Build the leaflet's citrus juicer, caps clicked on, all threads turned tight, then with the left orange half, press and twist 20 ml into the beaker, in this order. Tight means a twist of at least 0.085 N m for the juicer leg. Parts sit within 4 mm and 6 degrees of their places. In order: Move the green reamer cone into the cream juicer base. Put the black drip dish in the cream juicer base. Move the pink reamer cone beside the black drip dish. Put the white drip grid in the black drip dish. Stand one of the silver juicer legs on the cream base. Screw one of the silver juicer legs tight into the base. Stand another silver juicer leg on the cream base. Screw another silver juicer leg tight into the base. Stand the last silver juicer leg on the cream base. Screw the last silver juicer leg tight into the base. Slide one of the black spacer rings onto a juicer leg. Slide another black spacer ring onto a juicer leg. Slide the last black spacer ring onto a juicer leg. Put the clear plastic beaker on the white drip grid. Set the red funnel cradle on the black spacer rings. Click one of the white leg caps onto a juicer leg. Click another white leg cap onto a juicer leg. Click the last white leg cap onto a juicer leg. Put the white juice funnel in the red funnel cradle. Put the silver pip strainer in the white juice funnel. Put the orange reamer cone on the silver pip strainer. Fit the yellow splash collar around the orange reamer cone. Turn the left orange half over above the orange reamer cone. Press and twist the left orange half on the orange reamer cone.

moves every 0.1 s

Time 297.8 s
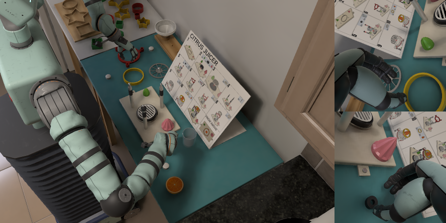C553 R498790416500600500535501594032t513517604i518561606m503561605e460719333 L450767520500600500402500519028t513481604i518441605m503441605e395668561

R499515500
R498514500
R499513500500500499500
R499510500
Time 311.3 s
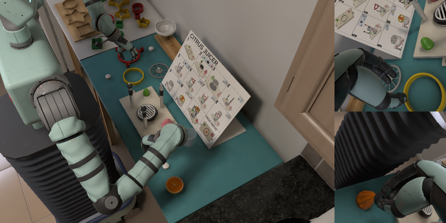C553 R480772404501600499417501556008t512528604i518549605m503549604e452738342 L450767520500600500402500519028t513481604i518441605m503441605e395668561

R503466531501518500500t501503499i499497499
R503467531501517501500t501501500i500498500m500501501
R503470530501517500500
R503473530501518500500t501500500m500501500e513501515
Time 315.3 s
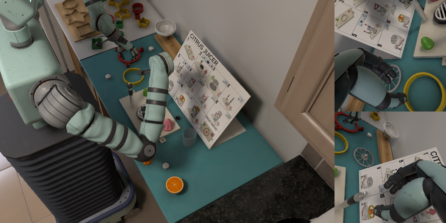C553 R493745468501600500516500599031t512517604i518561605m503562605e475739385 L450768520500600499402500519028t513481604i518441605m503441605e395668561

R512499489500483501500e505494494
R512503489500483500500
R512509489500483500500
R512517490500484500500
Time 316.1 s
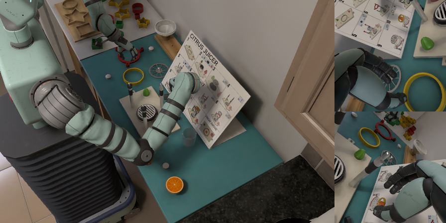C553 R503764461499600500471499596032t512517604i518561605m503562605e472742383 L450767520500600500402500519028t513481604i518441605m503441605e395668561

R501547497499496499500e483515507
R501545498
R500536499
R499525499500500499500
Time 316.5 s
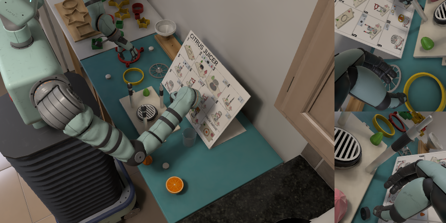C553 R504783460499600500468500595032t512517604i518561605m503562605e465747386 L450768520500600500402500519028t513481604i518441605m503441605e395668561

R499512500
hold
R499498499
hold
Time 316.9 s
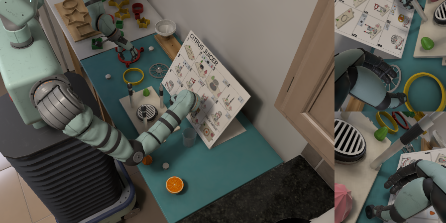C553 R504787460500600500468500595032t512517604i518561605m503562605e464748386 L450767520500600500402500519028t513481604i518441605m503441605e395668561

R499499499
R499504500
R499510500
R499513499
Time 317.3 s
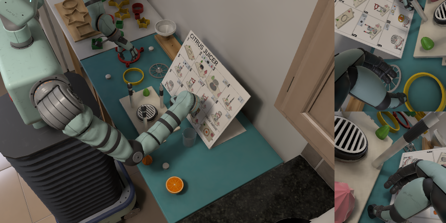C553 R504789460500600500468500595032t512517604i518561605m503562605e464749387 L450767520500600500402500519028t513481604i518441605m503441605e395668561

R499512500501500500500
R500509501
R500506503
R501502504
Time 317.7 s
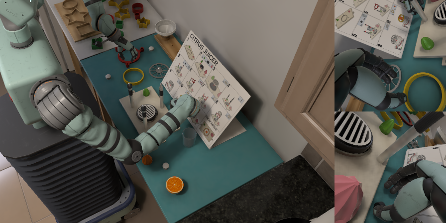C553 R504794461500600500468500595032t512517604i518561605m503562605e463749388 L450767520500600500402500519028t513481604i518441605m503441605e395668561

R501499505
R501499505
R501497505
R502490502
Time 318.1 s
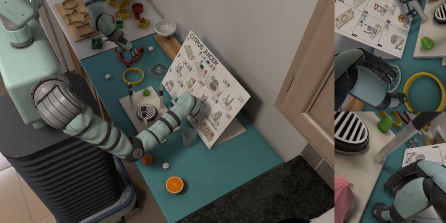C553 R505794463500600500468500595032t512517604i518561605m503562605e464749391 L450768520500600500402500519028t513481604i518441605m503441605e395668561

R502483499
R505482495
R508485492
R506491494
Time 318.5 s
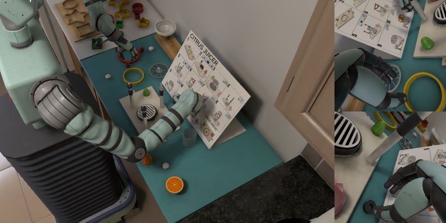C553 R507788461500600500468500595032t512517604i518561605m503562605e466747389 L450767520500600499402500519028t513481604i518441605m503441605e395668561

hold
hold
hold
R499506499500499500500
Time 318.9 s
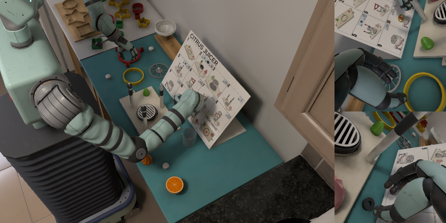C553 R508788461500600500467500595032t512517604i518561605m503562605e467746389 L450767520500600500402500519028t513481604i518441605m503441605e395668561

R499514498
R499516498e494504506
R499514498
R499512499
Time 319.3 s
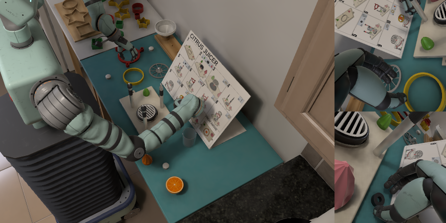C553 R508795460500600500467500594032t512517604i518561605m503562605e465748391 L450767520500600500402500519028t513481604i518441605m503441605e395668561

R498510499
R499506499
hold
hold
Rt500503500i500499500m500498500
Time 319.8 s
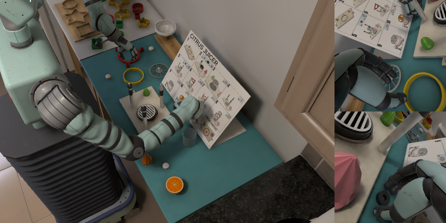C553 R508797460500600500467500594032t513517604i518561605m503562605e464748391 L450767520500600500402500519028t513481604i518441605m503441605e395668561

Rt500505500i500493500m500492500
Rt500505500i500491500m500490500
Rt500505500i500496500m500495500
Rt500504500i500496500m500496500
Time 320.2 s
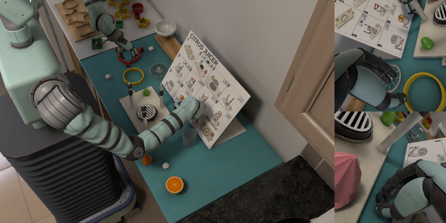C553 R508797460500600500467500594019t513522604i518554605m503553605e464748391 L450767520500600500402500519028t513481604i518441605m503441605e395668561

Rt500504500
Rt500504500
Rt500503499
Rt501508498i499496499m500498499
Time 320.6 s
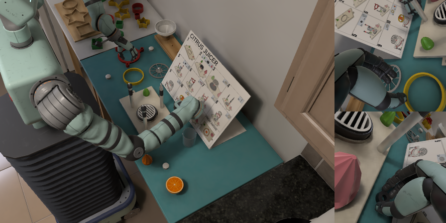C553 R508797460500600500467500594016t513523605i518553605m503552605e464748391 L450767520500600500402500519028t513481604i518441605m503441605e395668561

Rt501513496i499492497m500497498
R499497500
R499489499t501513496i499491497m500496499
R499478499500501500500
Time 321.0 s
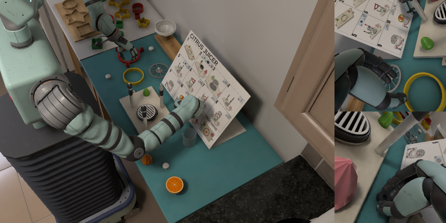C553 R508794460500600500467500594014t512525604i517553605m503551605e464748391 L450768520500600499402500519028t513481604i518441605m503441605e395668561

R498464500500503500500
R498453500500506500500i500490497
R497448501500508500500
R494447502500509501500e510492493
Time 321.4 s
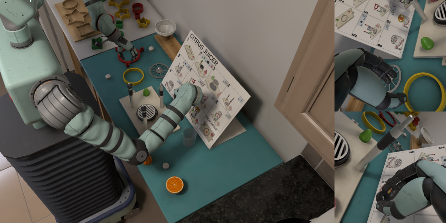C553 R507774461501600500477500597014t512525604i518553605m503550605e468745386 L450767520500600499402500519028t513481604i518441605m503441605e395668561

R491448504500511501500e510492496
R488450506500514500500e510491497
R485459508500516500500
R483469509500517501500
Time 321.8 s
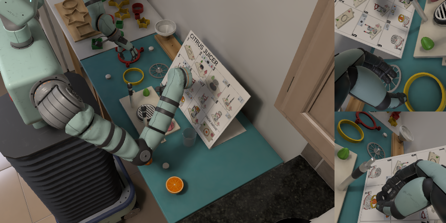C553 R501755464501600500499500600014t512525604i518553605m503550605e471742384 L450767520500600499402500519028t513481604i518441605m503441605e395668561

R483478509500517501500
R484484509500518501500
R484489508501518500500e496505507
R484493508501518500500e493507509
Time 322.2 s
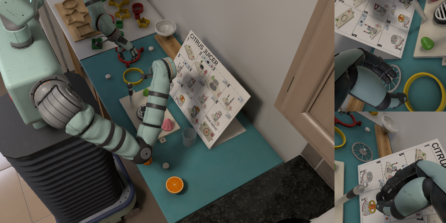C553 R495750468500600500526500597014t512525604i518553605m503550605e471742385 L450768520500600499402500519028t513481604i518441605m503441605e395668561

R484495508500518501500e493506511
R485497508500517500500
R488503506500514500500
R491507504500511500500
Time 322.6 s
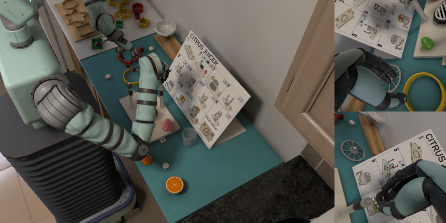C553 R489750471500600500548500588014t512525604i518553605m503550605e468745390 L450768520500600499402500519028t513481604i518441605m503441605e395668561

R495505502
hold
hold
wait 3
R499499498
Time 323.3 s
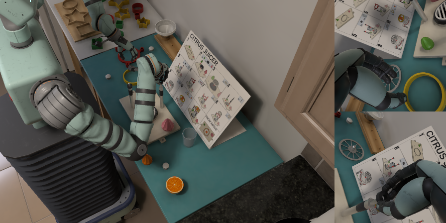C553 R489751472500600500550500586014t512525604i518553605m503550605e467746390 L450768520500600499402500519028t513481604i518441605m503441605e395668561

hold
R500499499500501500500
R500498499
R499498499
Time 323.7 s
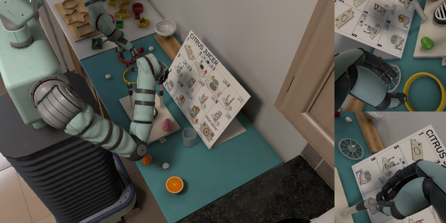C553 R489751472500600500551500586014t512525604i518553605m503550605e467746390 L450767520500600499402500519028t513481604i518441605m503441605e395668561

hold
R500500499501500498500
R500502499503500497500
R499504499t502512497
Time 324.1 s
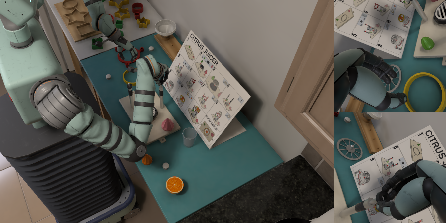C553 R489752472502600502551498586014t512525604i518553605m503550605e465747389 L450768520500600499402500519028t513481604i518441605m503441605e395668561

R499505499
R499508499
R500510500
R500511500
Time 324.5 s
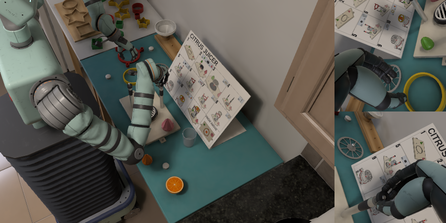C553 R489756472502600502551497586014t512525604i518552605m503550605e464748388 L450768520500600499402500519028t513481604i518441605m503441605e395668561

R499511499
R499506498
R499501499
hold
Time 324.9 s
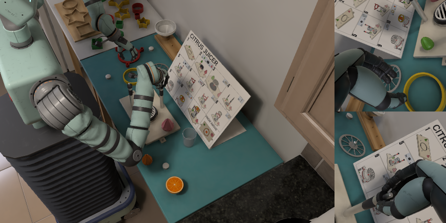C553 R489759472502600502551497586014t512525604i518553605m503550605e462749386 L450768520500600499402500519028t513481604i518441605m503441605e395668561

hold
Rt502509498i499493498m501498499
Rt501503499i500498499m500499499
Rt500499500i500501500m500501500
Rt500499500i500501500
Rt500498500i500502500m500502500
Rt500498500i500502500m500503500
Rt500495500i500506500m500508500
Rt500495500i500506500m500509500
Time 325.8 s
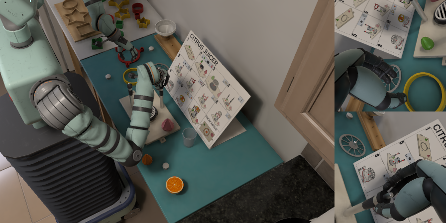C553 R489759472502600502551497586025t512520604i518558605m503557605e462749386 L450768520500600499402500519028t513481604i518441605m503441605e395668561

hold
hold
R500497498t501498500i500502500m500502500
R502490495t501493500i500507500m500507500
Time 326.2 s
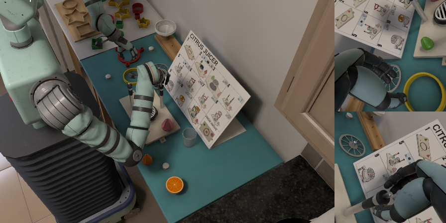C553 R489759471502600502551497586033t513517604i518562605m503562605e462749386 L450768520500600499402500519028t513481604i518441605m503441605e395668561

R506485490500501500500t500488500i500512500m501512500
R513489479500502500500t500484500i500516500m501516500
R520497467499504501500t500486500i500513500m500513500
R523502462499504501500e497498472
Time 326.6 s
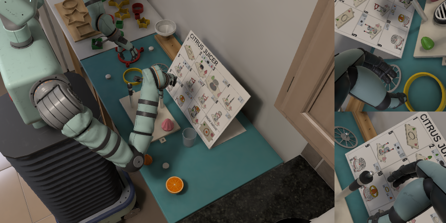C553 R496756461502600501555498584066t513500605i518579605m503579605e465747380 L450768520500600499402500519028t513481604i518441605m503441605e395668561

R524506462500504500500m500503500
R523509463500505500500t500499500
R522512463499505501500
R522516464499504501500
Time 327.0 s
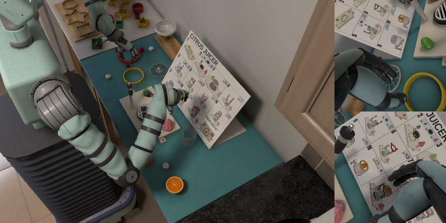C553 R506761444500600501560499580070t513498605i518580605m504581605e461746367 L450767520500600499402500519028t513481604i518441605m503441605e395668561

R522518466499504500500
R521520467499504500500e488501483
R519520469500504500500e488502487
R515519476
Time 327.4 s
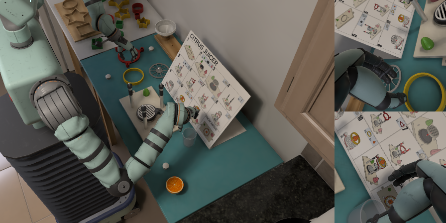C553 R516770431500600501564499577070t513498605i518580605m504581605e456746359 L450767520500600500402500519028t513481604i518441605m503441605e395668561

R510516484499502499500
R504508491
R500501498
R499499500500500500500
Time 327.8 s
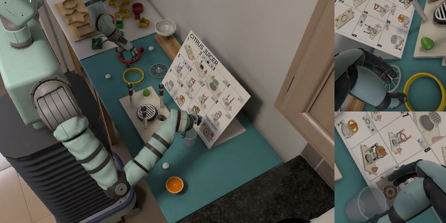C553 R518774427500600500565500576070t513498605i518580605m504581605e455746357 L450767520500600500402500519028t513481604i518441605m503441605e395668561

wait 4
R499498501
hold
hold
hold
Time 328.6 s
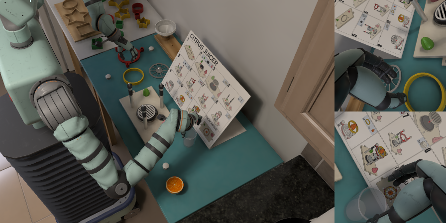C553 R518774428500600500565500576070t513498605i518580605m504581605e455746357 L450767520500600500402500519028t513481604i518441605m503441605e395668561

R498506500
R498513500
R498515499
R498515499
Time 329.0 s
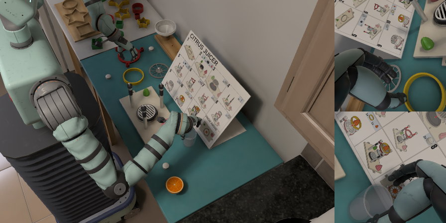C553 R517779428500600500565500576070t513498605i518580605m504581605e453747358 L450767520500600500402500519028t513481604i518441605m503441605e395668561

R499513500
R499510501
R499505500
hold
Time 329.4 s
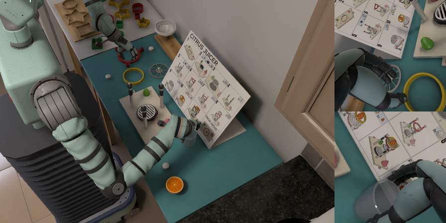C553 R517784428500600500565500576070t513498605i518580605m504581605e451749358 L450767520500600500402500519028t513481604i518441605m503441605e395668561

hold
Rt500503500i500497500m500497500
Rt500508500i500491500m500491500
Rt500512500i500488500m500488500
Rt500508500i500494500m500493500
